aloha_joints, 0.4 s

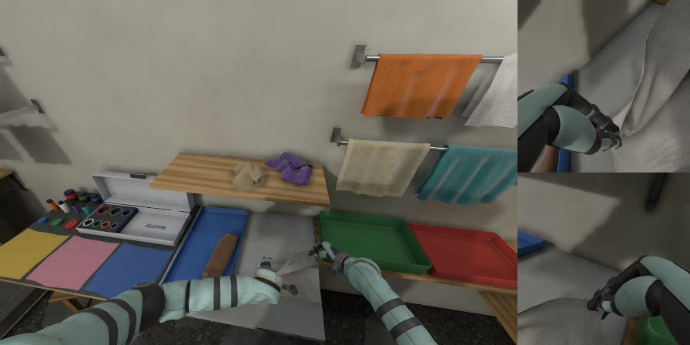R joints 14 23 -25 82 57 -35 26, 494 -127 108, 11 58 -81, 98 5 17, 0, tips 12 45 103, 18 39 104, 3 39 105. L joints 34 17 -69 86 23 -93 120, 414 29 68, 7 -3 -100, -97 -22 -6, 0, tips 13 -32 106, 18 -44 106, 2 -41 106. Torso joints 402. Base. Head 9 36. Camera 84 12 770, 80 12 -59, 15 -99 0
[0.587, 0.295, -1.213, 1.506, 0.409, -1.621, 2.093, 0.00, 0.013, -0.032, 0.106, 0.018, -0.044, 0.106, 0.002, -0.041, 0.106, 0.248, 0.407, -0.435, 1.435, 0.997, -0.611, 0.452, 0.00, 0.012, 0.045, 0.103, 0.018, 0.039, 0.104, 0.003, 0.039, 0.105, 0.402, 0.000, 0.000, 0.000, 0.149, 0.621]

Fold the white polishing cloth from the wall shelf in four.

[0.663, 0.458, -1.238, 1.588, 0.418, -1.366, 1.957, 0.00, 0.017, -0.067, 0.088, 0.015, -0.021, 0.094, 0.004, -0.030, 0.099, 0.266, 0.402, -0.440, 1.406, 1.006, -0.602, 0.440, 0.00, 0.017, 0.069, 0.088, 0.015, 0.022, 0.095, 0.005, 0.030, 0.100, 0.402, 0.000, 0.000, 0.000, 0.149, 0.622]
